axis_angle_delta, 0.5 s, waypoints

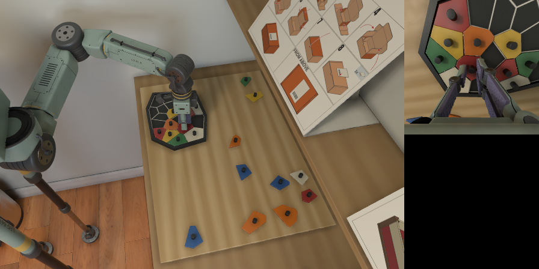R 689 82 43, 0 0 -100, 32 95 0, 19. Base. Camera 542 -578 859, 19 58 -80, 95 -31 0

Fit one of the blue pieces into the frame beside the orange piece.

position: 1.9 -3.4 2.9; rotation: -0.23 -0.18 -0.96 3.2; gripper: 2.6
base: 0.0 0.0 0.0
